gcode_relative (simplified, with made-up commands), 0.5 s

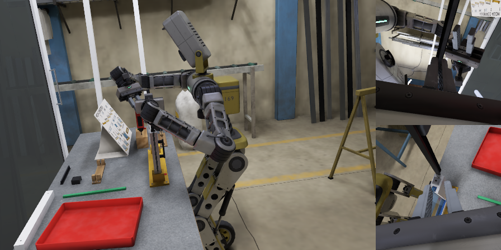R 358 131 1092, -41 59 -70, 85 52 -7, 23. L 311 208 1142, 2 -100 0, 100 2 0, 4. Base. Camera 282 1525 1436, -9 -95 -31, -99 12 -8

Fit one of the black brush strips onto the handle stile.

T2 G91 G1 X-0.8 Y-1.1 Z-10.7 A0.0 B0.0 C0.0 S0.0
